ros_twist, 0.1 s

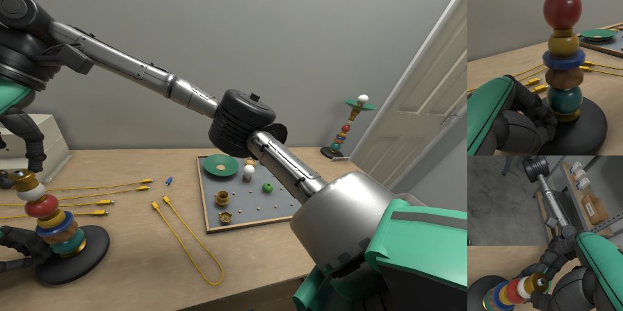R 527 46 255, 0 0 -100, -46 89 0, 20, tips 15 28 124, 23 64 125, 6 62 125, -10 40 61, -21 39 55. L 529 93 40, -20 -58 -79, -73 63 -27, 0, tips 14 -42 124, 22 -52 126, 4 -52 124, -12 -48 120, -28 -53 109. Base. Head -41 24. Camera 172 -60 473, 58 -60 -55, -64 -76 15

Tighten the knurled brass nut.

right_twist: {linear: {x: -0.003, y: -0.001, z: -0.005}, angular: {x: 0.00, y: 0.01, z: -1.40}}
right_gripper: {position: 0.005}
right_thumb: {thumb_x: 0.000, thumb_y: 0.000, thumb_z: 0.000}
right_index: {index_x: 0.000, index_y: 0.000, index_z: 0.000}
right_middle: {middle_x: 0.000, middle_y: 0.000, middle_z: 0.000}
right_ring: {ring_x: 0.001, ring_y: 0.004, ring_z: -0.016}
right_little: {little_x: -0.003, little_y: 0.000, little_z: -0.014}
left_twist: {linear: {x: 0.000, y: 0.000, z: 0.000}, angular: {x: 0.00, y: 0.00, z: 0.00}}
left_gripper: {position: 0.000}
left_thumb: {thumb_x: 0.000, thumb_y: 0.000, thumb_z: 0.000}
left_index: {index_x: 0.000, index_y: 0.000, index_z: 0.000}
left_middle: {middle_x: 0.000, middle_y: 0.000, middle_z: 0.000}
left_ring: {ring_x: 0.000, ring_y: 0.000, ring_z: 0.000}
left_little: {little_x: 0.000, little_y: 0.000, little_z: 0.000}
cmd_vel: {linear: {x: 0.000, y: 0.000}, angular: {z: 0.00}}
head: {pan: 0.00, tilt: 0.00}
